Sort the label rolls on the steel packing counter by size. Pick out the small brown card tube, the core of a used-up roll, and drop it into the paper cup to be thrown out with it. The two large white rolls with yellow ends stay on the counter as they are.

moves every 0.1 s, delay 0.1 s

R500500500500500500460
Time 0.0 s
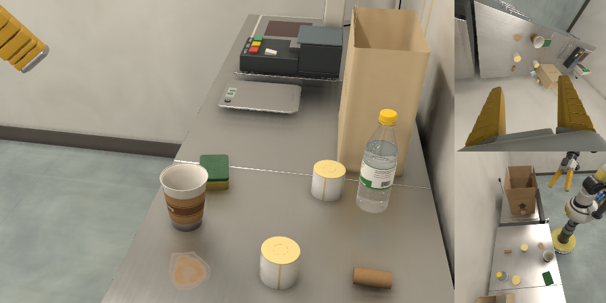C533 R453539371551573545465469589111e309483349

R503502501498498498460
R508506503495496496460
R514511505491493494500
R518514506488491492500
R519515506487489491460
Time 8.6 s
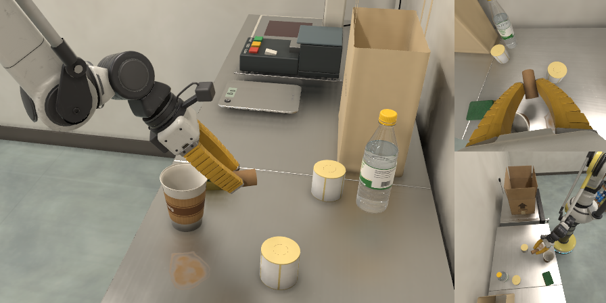C533 R498629432564577509514500401027e409500388

R453501526500493499500
R459504522500495500500
R470508516
R482510510500498501500
R490509506
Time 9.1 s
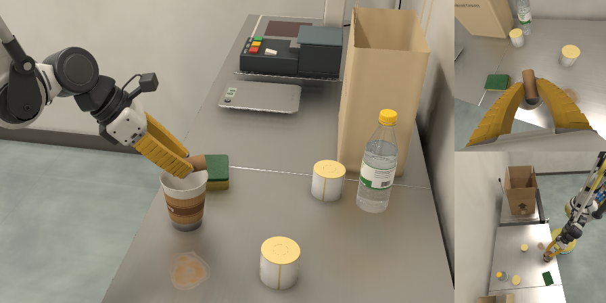C533 R479631441564576514522500402027e402500395

R495505503
hold
hold
R501500500
hold
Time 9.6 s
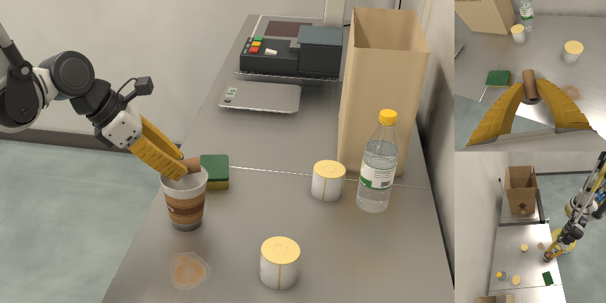C533 R478632442563576515523500403027e402500396

R500500500500500500540
R500500500500500500540
R500500500500500500540
R500500500500500500540
R500500500500500500540
R500500500500500500540
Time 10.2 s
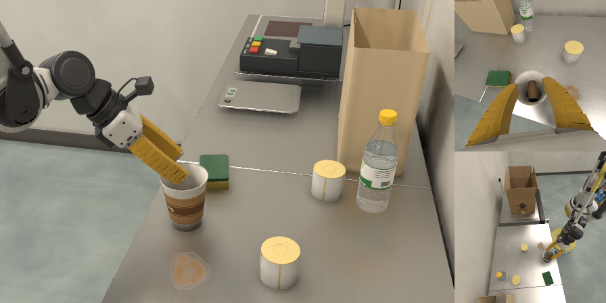C533 R478632442563576515523500403072e402500396

R500500500500500500539
hold
hold
hold
R500498500
R498487500
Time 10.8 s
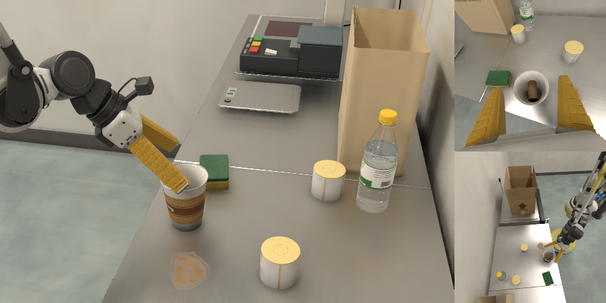C533 R478632442563576515523500403111e402500395

R496473499
R490459497
R485451496
R482453496
R482459496
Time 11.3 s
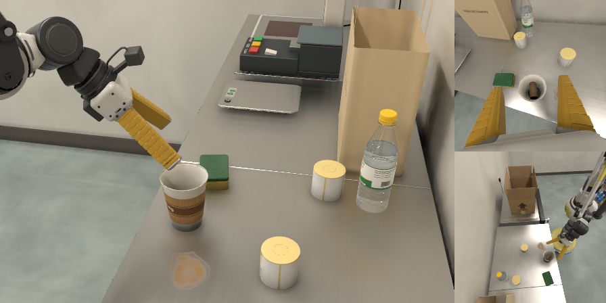C533 R473614441563577514523500403111e388485383

R484469497
R488477497
R494488499
R498496500
hold
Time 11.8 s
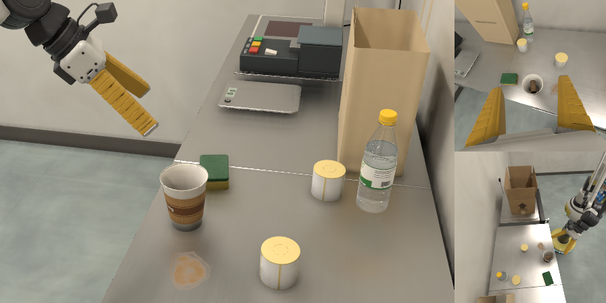C533 R467601439563576514523500403111e380479375

hold
hold
hold
hold
hold
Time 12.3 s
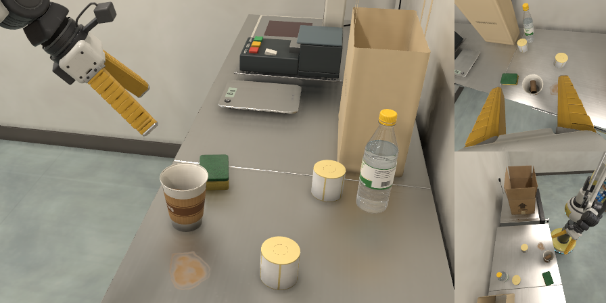C533 R467602440563576515523500403111e380479375

hold
hold
hold
hold
hold
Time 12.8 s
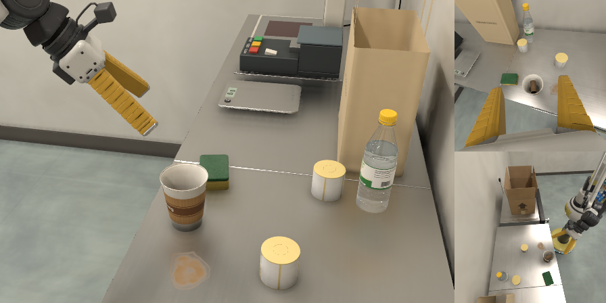C533 R467602440563576515523500403111e380479375

done
